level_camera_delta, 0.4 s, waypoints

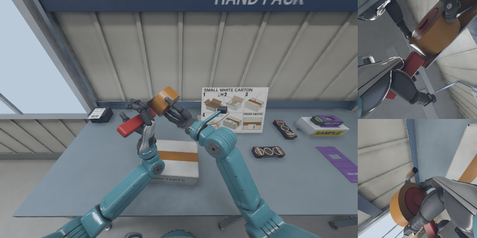R -42 253 357, -73 -49 48, -21 83 52, 96, tips 6 -11 122, 21 107 122, 4 105 124. L -158 221 287, -69 -64 34, -65 75 7, 60, tips 27 -2 124, 21 -83 121, 4 -70 119. Base. Head 0 42. Camera 619, 0 67 74, 100 0 0

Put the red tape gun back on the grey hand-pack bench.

R481482509500500500491t504539504i499480504m500478500 L512511492500500500511t498500500i500495504m500481507 B500500500
